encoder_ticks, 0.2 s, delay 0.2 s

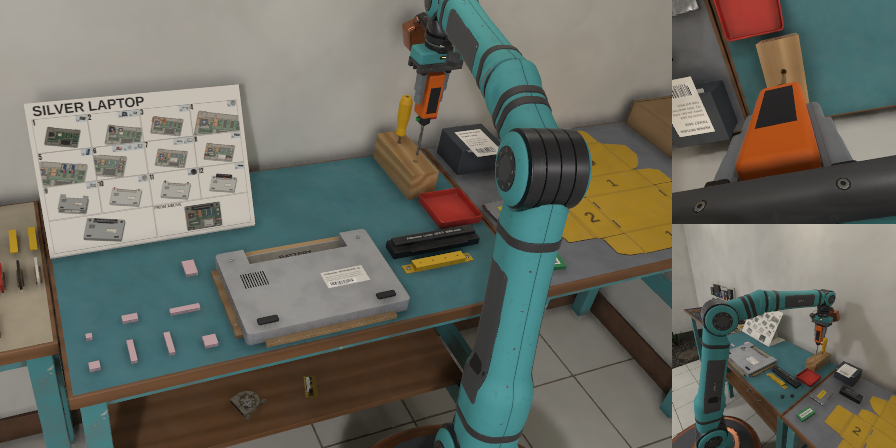R joints 21 6 84 0 89 -16, 677 -240 243, 0 0 -100, 10 100 0, 42. Camera -431 733 994, 65 -45 -62, -50 -86 11
2290,2117,3005,2048,3064,1868,42

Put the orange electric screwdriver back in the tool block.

2290,2117,3029,2048,3041,1868,25
